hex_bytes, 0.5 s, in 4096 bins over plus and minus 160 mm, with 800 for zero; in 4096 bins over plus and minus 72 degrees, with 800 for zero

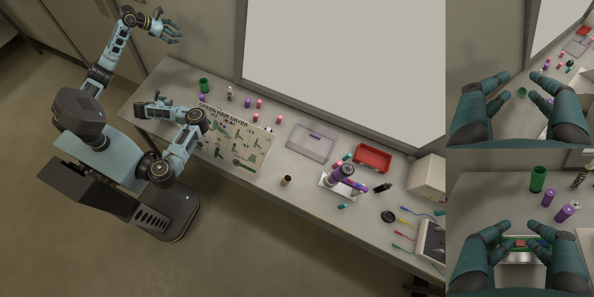R -335 1053 756, 35 67 66, 89 0 -47, 24, tips 19 -21 131, 19 19 130, -19 19 131, -19 -18 131. L -239 767 946, 76 60 23, 29 0 -96, 30, tips 19 23 131, 19 -23 131, -19 -23 131, -19 23 131. Base. Camera 1997, -2 91 41, 100 2 0

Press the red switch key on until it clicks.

875818795800800800D1480085A7FC80079D8018007C27FC8008527FB800800800800800800BC1800800800800800800800800800800800800800800800
